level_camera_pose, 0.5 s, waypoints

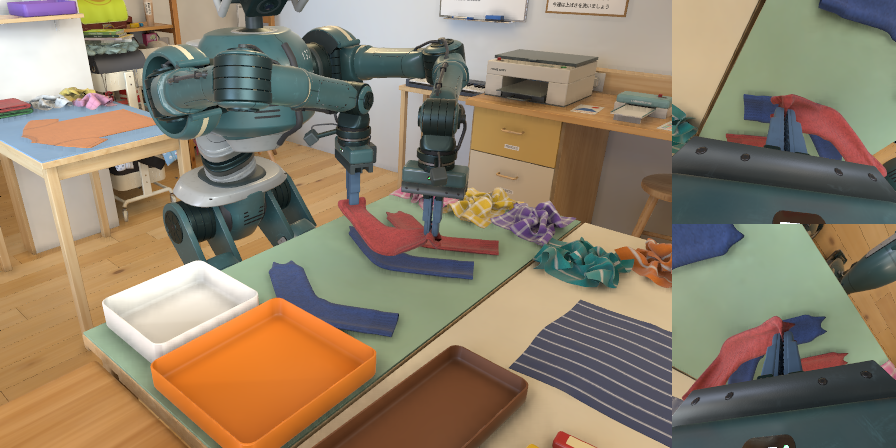R 31 454 1096, 0 100 1, -28 -1 96, 3. L 173 454 947, 0 100 0, -94 0 34, 3. Base. Camera 565, 0 42 91, 100 1 0
R508613524500600501472499596003 L543614487500600500406500534003 B500500500

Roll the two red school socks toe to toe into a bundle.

R517613534499600501472499596000 L552614497499600500406499533000
